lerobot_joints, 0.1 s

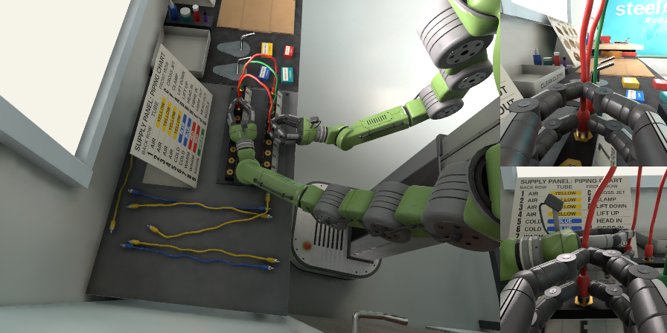R joints -23 -43 15 95 23 38 50, 421 -134 874, 99 10 8, 10 -100 1, 0, tips 19 0 144, 18 8 148, -18 10 145, -18 -11 145. L joints -22 19 2 51 125 -61 -10, 553 -200 876, 33 -94 5, -94 -33 -3, 0, tips 18 4 147, 18 -6 146, -18 -11 145, -18 11 145. Torso joints 710. Base. Camera 422 403 1776, 5 -38 -92, -98 -19 3
{"right_j1.pos": -22.5, "right_j2.pos": -43.3, "right_j3.pos": 14.9, "right_j4.pos": 94.8, "right_j5.pos": 22.8, "right_j6.pos": 37.9, "right_j7.pos": 49.9, "right_grip.pos": 0, "right_thumb_x.pos": 19.0, "right_thumb_y.pos": 0.1, "right_thumb_z.pos": 143.6, "right_index_x.pos": 18.4, "right_index_y.pos": 8.0, "right_index_z.pos": 147.6, "right_middle_x.pos": -18.4, "right_middle_y.pos": 10.5, "right_middle_z.pos": 145.1, "right_ring_x.pos": -18.4, "right_ring_y.pos": -11.3, "right_ring_z.pos": 144.9, "left_j1.pos": -22.2, "left_j2.pos": 18.5, "left_j3.pos": 1.9, "left_j4.pos": 51.5, "left_j5.pos": 125.0, "left_j6.pos": -61.3, "left_j7.pos": -10.4, "left_grip.pos": 0, "left_thumb_x.pos": 17.9, "left_thumb_y.pos": 4.2, "left_thumb_z.pos": 146.5, "left_index_x.pos": 18.4, "left_index_y.pos": -5.6, "left_index_z.pos": 146.3, "left_middle_x.pos": -18.4, "left_middle_y.pos": -10.9, "left_middle_z.pos": 145.2, "left_ring_x.pos": -18.4, "left_ring_y.pos": 10.9, "left_ring_z.pos": 144.9, "t1.pos": 709.7, "forward.pos": 0.0, "left.pos": 0.0, "turn_left.pos": 0.0}

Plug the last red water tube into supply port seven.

{"right_j1.pos": -22.7, "right_j2.pos": -44.5, "right_j3.pos": 15.5, "right_j4.pos": 96.0, "right_j5.pos": 24.3, "right_j6.pos": 36.7, "right_j7.pos": 49.2, "right_grip.pos": 0, "right_thumb_x.pos": 18.4, "right_thumb_y.pos": 28.0, "right_thumb_z.pos": 122.5, "right_index_x.pos": 18.4, "right_index_y.pos": -39.7, "right_index_z.pos": 105.8, "right_middle_x.pos": -18.4, "right_middle_y.pos": -33.0, "right_middle_z.pos": 111.2, "right_ring_x.pos": -18.4, "right_ring_y.pos": 31.6, "right_ring_z.pos": 112.0, "left_j1.pos": -22.3, "left_j2.pos": 16.9, "left_j3.pos": 3.1, "left_j4.pos": 53.6, "left_j5.pos": 123.0, "left_j6.pos": -60.3, "left_j7.pos": -8.3, "left_grip.pos": 0, "left_thumb_x.pos": 18.1, "left_thumb_y.pos": -30.7, "left_thumb_z.pos": 119.9, "left_index_x.pos": 18.4, "left_index_y.pos": 40.0, "left_index_z.pos": 106.9, "left_middle_x.pos": -18.4, "left_middle_y.pos": 33.1, "left_middle_z.pos": 112.0, "left_ring_x.pos": -18.4, "left_ring_y.pos": -31.9, "left_ring_z.pos": 112.8, "t1.pos": 709.1, "forward.pos": 0.1, "left.pos": -0.1, "turn_left.pos": 0.0}
